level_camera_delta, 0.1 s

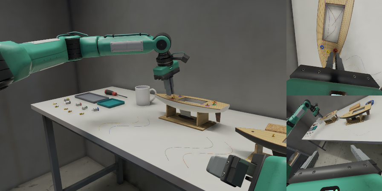R 133 178 233, -1 43 90, 89 42 -19, 110. L 104 227 937, 15 98 14, -70 20 -68, 8. Camera 1153, -1 25 97, 100 4 0

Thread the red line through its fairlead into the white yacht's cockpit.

R500500500500500500500 L505502496496497501501
